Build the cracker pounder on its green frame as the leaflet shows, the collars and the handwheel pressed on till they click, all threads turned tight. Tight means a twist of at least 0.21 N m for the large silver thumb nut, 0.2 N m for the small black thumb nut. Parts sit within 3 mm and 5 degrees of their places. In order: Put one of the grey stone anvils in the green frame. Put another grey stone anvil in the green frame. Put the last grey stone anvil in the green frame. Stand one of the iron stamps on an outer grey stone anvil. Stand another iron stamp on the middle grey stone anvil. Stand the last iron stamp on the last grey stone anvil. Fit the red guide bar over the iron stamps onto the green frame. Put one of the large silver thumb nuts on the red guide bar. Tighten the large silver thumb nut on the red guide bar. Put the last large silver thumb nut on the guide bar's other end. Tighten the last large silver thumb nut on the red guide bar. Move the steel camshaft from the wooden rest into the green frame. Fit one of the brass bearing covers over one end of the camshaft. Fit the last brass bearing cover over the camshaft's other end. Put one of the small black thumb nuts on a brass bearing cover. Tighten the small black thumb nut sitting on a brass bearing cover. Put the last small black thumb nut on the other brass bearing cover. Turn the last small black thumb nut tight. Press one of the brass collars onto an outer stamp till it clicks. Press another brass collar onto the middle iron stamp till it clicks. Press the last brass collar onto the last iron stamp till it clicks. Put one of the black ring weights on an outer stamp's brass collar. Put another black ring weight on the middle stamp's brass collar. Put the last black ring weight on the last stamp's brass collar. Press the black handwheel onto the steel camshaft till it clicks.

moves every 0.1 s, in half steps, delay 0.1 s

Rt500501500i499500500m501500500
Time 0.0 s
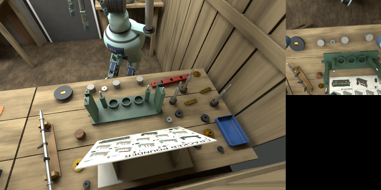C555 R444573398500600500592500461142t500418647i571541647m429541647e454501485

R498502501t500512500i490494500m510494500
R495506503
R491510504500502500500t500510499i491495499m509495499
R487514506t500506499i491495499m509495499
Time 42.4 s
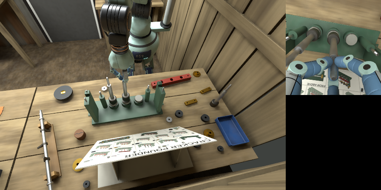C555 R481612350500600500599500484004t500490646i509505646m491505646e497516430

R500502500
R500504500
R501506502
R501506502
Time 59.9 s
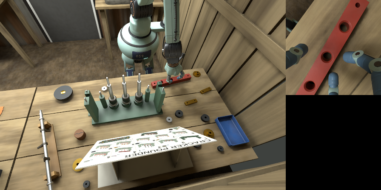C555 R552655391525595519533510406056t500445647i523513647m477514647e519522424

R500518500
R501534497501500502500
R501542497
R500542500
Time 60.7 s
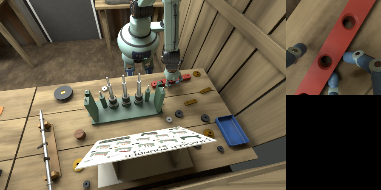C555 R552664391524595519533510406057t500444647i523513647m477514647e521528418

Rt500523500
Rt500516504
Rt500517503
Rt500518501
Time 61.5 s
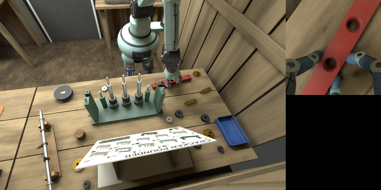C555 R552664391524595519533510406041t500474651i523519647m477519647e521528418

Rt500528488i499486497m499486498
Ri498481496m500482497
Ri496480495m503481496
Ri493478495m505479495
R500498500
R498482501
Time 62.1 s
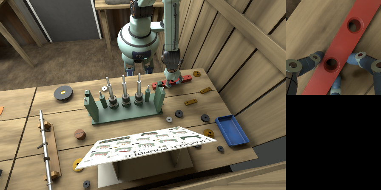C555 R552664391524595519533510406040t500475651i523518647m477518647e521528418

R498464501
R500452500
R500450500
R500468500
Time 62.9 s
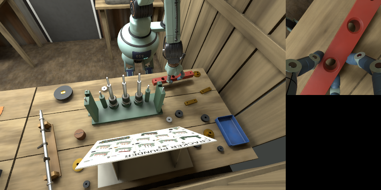C555 R552655391524595519533510406040t500474651i522518647m477517647e519522424

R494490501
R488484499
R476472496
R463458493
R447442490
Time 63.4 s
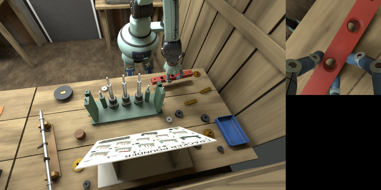C555 R549652391524595519533510406040t500474651i522518647m477517647e517520426

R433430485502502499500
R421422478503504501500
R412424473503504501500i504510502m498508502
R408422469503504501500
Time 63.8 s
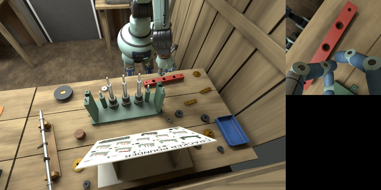C555 R535637387525595519532510406009t500500640i518499643m481500643e509514434

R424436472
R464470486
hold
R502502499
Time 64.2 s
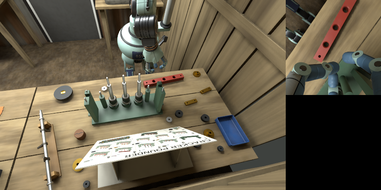C555 R520624382525595519530511405020t500502639i523513646m478513646e504511438

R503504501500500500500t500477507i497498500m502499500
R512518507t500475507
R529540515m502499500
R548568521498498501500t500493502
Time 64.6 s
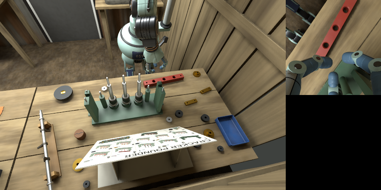C555 R521626383525595520530512405027t500484645i521512646m479512646e504511438

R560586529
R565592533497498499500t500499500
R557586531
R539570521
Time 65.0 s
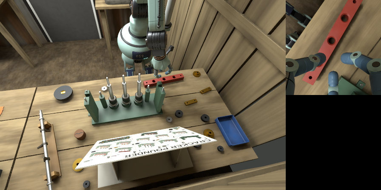C555 R535646390525595519531511406030t500477647i520511646m480512646e511518428

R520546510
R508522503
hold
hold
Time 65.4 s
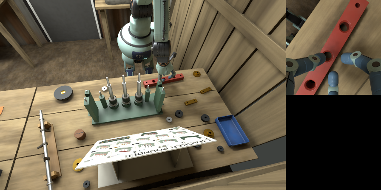C555 R539654392525595519531510406030t500477647i520511646m480512646e513521424

Rt500495500i503502500m497501500
Rt500479500
Rt500476501m498501500
Rt500476500
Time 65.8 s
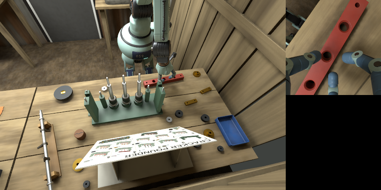C555 R539654392525595518531510406046t500459647i522513646m477513646e513521425

Rt500485499
hold
Rt500497500
hold
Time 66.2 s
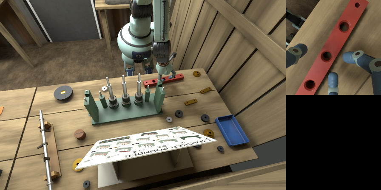C555 R539654392525595518531510406056t500444647i523513646m477513647e513520425

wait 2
R500518500
R502538499499498503500
R502546499
R500542500
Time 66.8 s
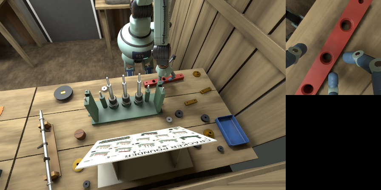C555 R540660391524595519532510406056t500444647i523513646m477513647e514523422

R498526501
R500508500
hold
hold
Rt500523500
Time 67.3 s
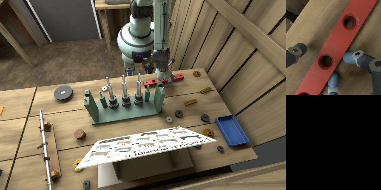C555 R540664392524595518532510406056t500444647i523513646m477513647e515526418

Rt500517503
Rt500517502
Rt500517501
Rt500520499
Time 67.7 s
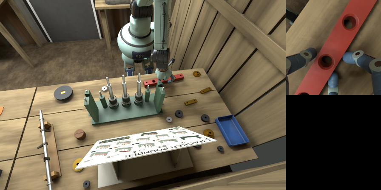C555 R540664392524595518532510406044t500462649i523513646m477513647e515526418

Rt500521497
Rt500524495i500497501
Rt500524493i500493501m499494500
Ri500488500m499489499
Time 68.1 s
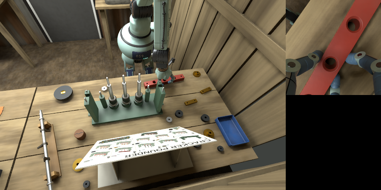C555 R539664392524595518532510406041t500474651i523519647m477519647e515526418

Ri500483498m499483498
Ri498481496m500482497
Ri497480494m502481496
R501500502
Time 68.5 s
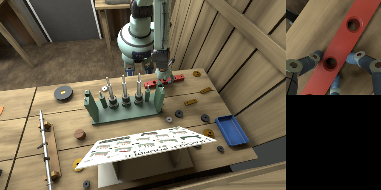C555 R540664391524595518532510406040t500473652i523517648m477517647e515526418

R499484503
R499466503
R500454500
R500452500
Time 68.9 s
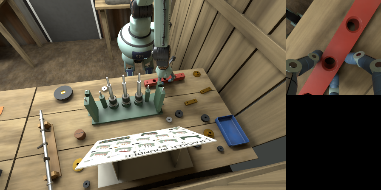C555 R540658392524595518532510406040t500471652i523516647m477515647e514523422

R500468500
hold
R500496500502500499500
hold
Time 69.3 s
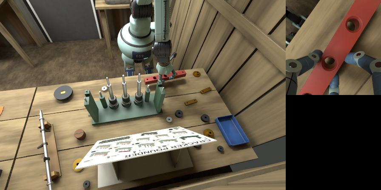C555 R540655392524595518532510406040t500471652i523516647m477515647e513520425

hold
R496494500
R490490498
R481480498
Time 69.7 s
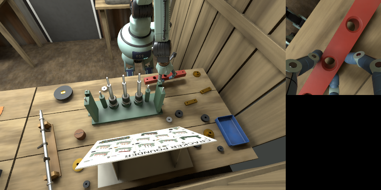C555 R539654392524595519532510406040t500471652i523516647m477515647e513520425

R474470497
R463458493
R455448488500502500500
R448438483
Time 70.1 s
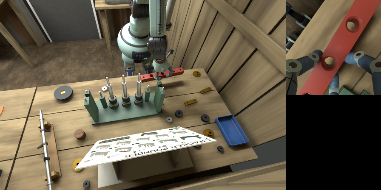C555 R533647390525595518532510406040t500471652i523515647m477515647e510517428

R444432480503502501500
R442428477503502501500
R443426474503504501500
R444426471
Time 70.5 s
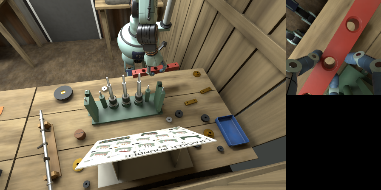C555 R519630385525595519529511405040t500471652i523515647m477515647e503511437

R442428468501502502500
R445430464503504501500
R445430460
R445436455501502502500
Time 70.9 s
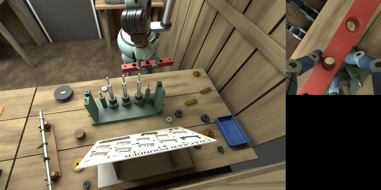C555 R506615377525595519527512405040t500471652i523515647m477515647e500510440

R445440451501502502500
R445444444503504501500
R447448441
R448454438
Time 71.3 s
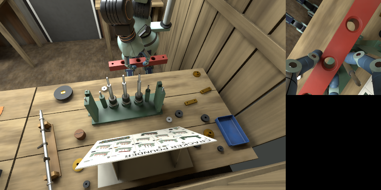C555 R496604367525595520525513404040t500471652i523515647m477515647e497512436

R448460434500502500500
R455476439
R459488446501502502500
R469500457
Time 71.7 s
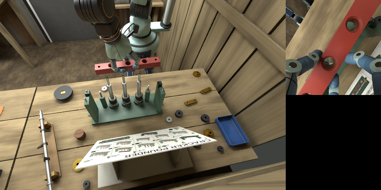C555 R485597354525595520524514404040t500471652i523515647m477515647e492519425

R477508471
R488510484
R495508494
R499504498
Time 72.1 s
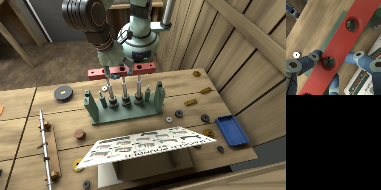C555 R481600348525595520523514404040t500471652i523515647m477515647e489525418

hold
hold
hold
R499498503498500501500
R499502503
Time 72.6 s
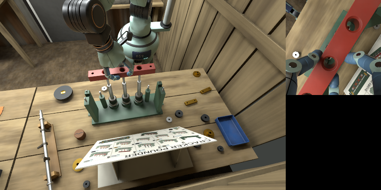C555 R481600348525595520523514404040t500471652i523515647m477515647e489525418

R501514502498502501500
R501528502
R500542500
R500554500
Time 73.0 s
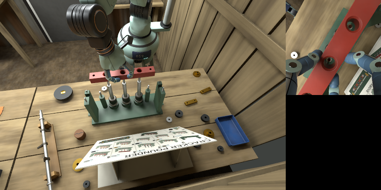C555 R481605348524595518523513403040t500471652i523515647m477515647e489525419

R500560500
R500558500
R498548501
R498534501
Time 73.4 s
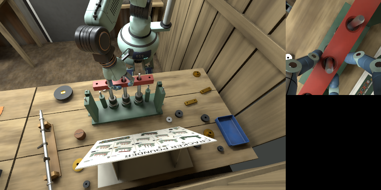C555 R481619348524595518523513403040t500471652i523515647m477515647e489528416

R500516500
hold
hold
hold
hold
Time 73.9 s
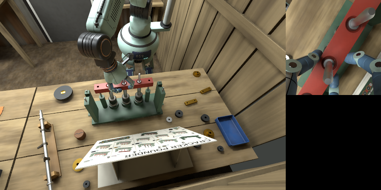C555 R481622348524595518523513403040t500471652i523515647m477515647e488529414

R498498501501500502500
R498500501
R500502500
R500504500
R500504500
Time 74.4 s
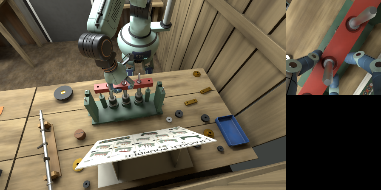C555 R481623348524595518522513403040t500471652i523515647m477515647e488530414

R500504500
R500504500
R500504500
R500504500
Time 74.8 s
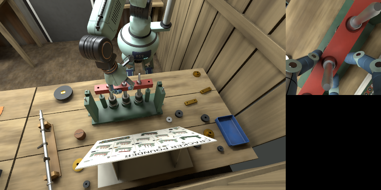C555 R481625348524595519522513403040t500471652i523515647m477515647e488530414

R500504500
R500504500
R500502500
hold
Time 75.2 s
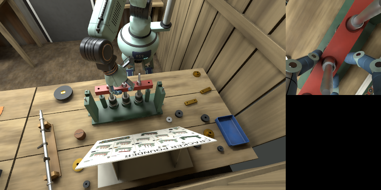C555 R481626348524595519523513403040t500471652i523515647m477515647e488531413

hold
hold
R498500501502500499500
R498504501504500500500
R499504498507500501500
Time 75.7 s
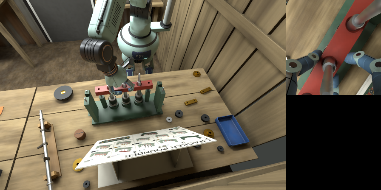C555 R481627348524595519523514404040t500471652i523515647m477515647e488531413

R499504498510500502500
R499504498512500501500
R502506499512500503500
R502508499512500503500
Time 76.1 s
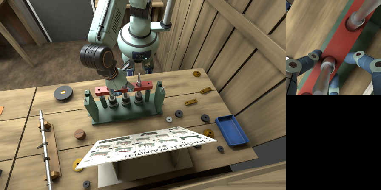C555 R481629348522594527522522405040t500471652i523515646m477515647e488536409

R500508500512500503500
R500512500512500501500
R501514502512500501500
R501518502
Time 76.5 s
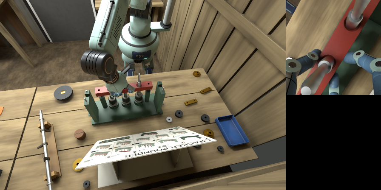C555 R481629347521592533522528407040t500469653i523514646m478515646e488539406

R502520504i500499501m499498500
R502520504504498500500i500499502m497498502
R500512500i500497502m496496501
R501510497i500491501m495489501
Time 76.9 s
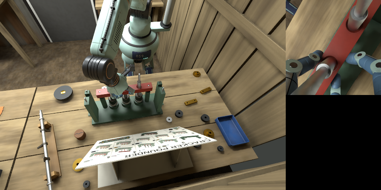C555 R481633348521591536522531408042t500474652i523519648m477519648e487542404

R500508496i500486498m497483498
R500510496i500482496m499482497
R501510497
R499510498
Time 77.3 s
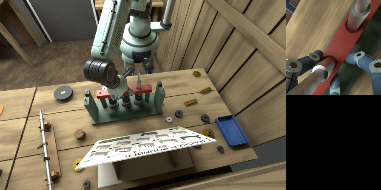C555 R481635348521591536522531408041t500472652i523517648m476517648e487543403

R499508498i500494498m502493498
R500508500i500491496m503490497
Ri499489495m503487496
Ri498485495m502484496
